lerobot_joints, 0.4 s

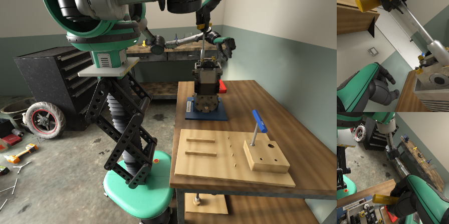R joints 90 6 -76 73 117 -83 -58, 394 134 1177, -1 1 -100, -58 81 1, 0, tips 14 30 124, 20 42 116, 4 48 117, -11 44 112, -33 115 94. L joints 23 36 -14 91 99 -56 -62, 536 157 1043, 31 -51 -81, -37 72 -59, 7, tips 15 -32 124, 15 -62 125, 6 -44 74, -10 -40 66, -22 -39 60. Torso joints 374. Base. Camera 313 -736 1242, -11 85 -51, 99 9 -6
{"right_j1.pos": 90.3, "right_j2.pos": 6.3, "right_j3.pos": -76.0, "right_j4.pos": 72.8, "right_j5.pos": 116.9, "right_j6.pos": -83.1, "right_j7.pos": -58.0, "right_grip.pos": 0, "right_thumb_x.pos": 14.4, "right_thumb_y.pos": 29.9, "right_thumb_z.pos": 124.4, "right_index_x.pos": 19.8, "right_index_y.pos": 41.9, "right_index_z.pos": 116.1, "right_middle_x.pos": 4.2, "right_middle_y.pos": 48.1, "right_middle_z.pos": 117.0, "right_ring_x.pos": -10.8, "right_ring_y.pos": 43.6, "right_ring_z.pos": 112.4, "right_little_x.pos": -33.5, "right_little_y.pos": 115.1, "right_little_z.pos": 94.4, "left_j1.pos": 22.6, "left_j2.pos": 36.4, "left_j3.pos": -14.2, "left_j4.pos": 91.3, "left_j5.pos": 98.7, "left_j6.pos": -56.4, "left_j7.pos": -62.1, "left_grip.pos": 7, "left_thumb_x.pos": 14.8, "left_thumb_y.pos": -31.6, "left_thumb_z.pos": 124.3, "left_index_x.pos": 15.2, "left_index_y.pos": -62.4, "left_index_z.pos": 125.3, "left_middle_x.pos": 6.2, "left_middle_y.pos": -43.8, "left_middle_z.pos": 74.0, "left_ring_x.pos": -9.6, "left_ring_y.pos": -40.0, "left_ring_z.pos": 65.7, "left_little_x.pos": -21.7, "left_little_y.pos": -39.1, "left_little_z.pos": 59.6, "t1.pos": 373.7, "forward.pos": 0.0, "left.pos": 0.0, "turn_left.pos": 0.0}

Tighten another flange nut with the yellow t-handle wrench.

{"right_j1.pos": 92.4, "right_j2.pos": 14.9, "right_j3.pos": -80.1, "right_j4.pos": 87.3, "right_j5.pos": 109.2, "right_j6.pos": -67.0, "right_j7.pos": -31.1, "right_grip.pos": 0, "right_thumb_x.pos": 18.5, "right_thumb_y.pos": 61.1, "right_thumb_z.pos": 114.3, "right_index_x.pos": 19.9, "right_index_y.pos": 39.2, "right_index_z.pos": 114.7, "right_middle_x.pos": 5.9, "right_middle_y.pos": 37.6, "right_middle_z.pos": 108.5, "right_ring_x.pos": -9.4, "right_ring_y.pos": 35.9, "right_ring_z.pos": 105.2, "right_little_x.pos": -34.1, "right_little_y.pos": 116.1, "right_little_z.pos": 93.5, "left_j1.pos": 22.5, "left_j2.pos": 36.1, "left_j3.pos": -14.3, "left_j4.pos": 90.9, "left_j5.pos": 98.7, "left_j6.pos": -56.4, "left_j7.pos": -62.5, "left_grip.pos": 7, "left_thumb_x.pos": 14.8, "left_thumb_y.pos": -31.7, "left_thumb_z.pos": 124.5, "left_index_x.pos": 15.1, "left_index_y.pos": -62.2, "left_index_z.pos": 125.4, "left_middle_x.pos": 6.4, "left_middle_y.pos": -43.7, "left_middle_z.pos": 73.2, "left_ring_x.pos": -10.1, "left_ring_y.pos": -40.1, "left_ring_z.pos": 65.7, "left_little_x.pos": -21.6, "left_little_y.pos": -39.1, "left_little_z.pos": 59.7, "t1.pos": 376.6, "forward.pos": 0.0, "left.pos": -0.1, "turn_left.pos": 0.0}
